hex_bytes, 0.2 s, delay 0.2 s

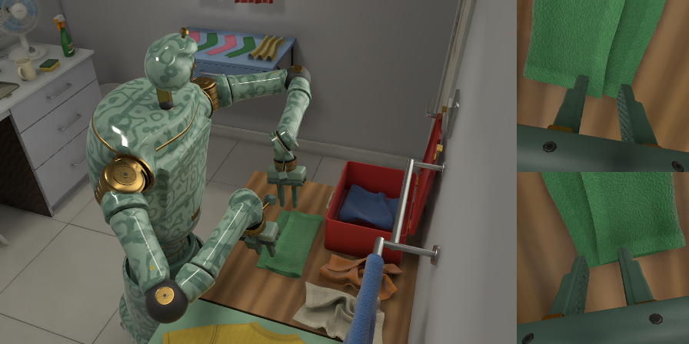R -18 964 886, 21 96 17, 91 -13 -38, 31. L 57 962 1081, 6 98 -21, -93 13 33, 31. Base. Camera 1026, -2 61 79, 100 4 0

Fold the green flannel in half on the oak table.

7D27A685C800800800B847D686585A800800800B85800800800
